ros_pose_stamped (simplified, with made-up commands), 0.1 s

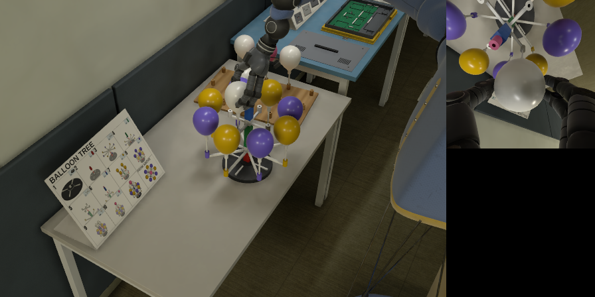R 710 -157 1137, 37 26 -89, -62 78 -3, 86, tips 0 -57 176, 15 52 178, -15 50 178. Base. Camera 218 1142 2138, 29 -69 -67, -92 -39 -1
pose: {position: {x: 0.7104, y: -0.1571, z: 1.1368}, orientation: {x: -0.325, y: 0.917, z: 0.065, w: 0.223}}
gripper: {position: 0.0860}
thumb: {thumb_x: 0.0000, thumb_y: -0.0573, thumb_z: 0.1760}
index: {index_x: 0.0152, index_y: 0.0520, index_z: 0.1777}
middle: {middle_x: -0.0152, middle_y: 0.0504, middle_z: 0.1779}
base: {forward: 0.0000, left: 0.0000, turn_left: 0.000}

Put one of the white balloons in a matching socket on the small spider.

pose: {position: {x: 0.7107, y: -0.1567, z: 1.1351}, orientation: {x: -0.325, y: 0.917, z: 0.064, w: 0.222}}
gripper: {position: 0.0881}
thumb: {thumb_x: 0.0000, thumb_y: -0.0588, thumb_z: 0.1760}
index: {index_x: 0.0152, index_y: 0.0536, index_z: 0.1777}
middle: {middle_x: -0.0152, middle_y: 0.0524, middle_z: 0.1779}
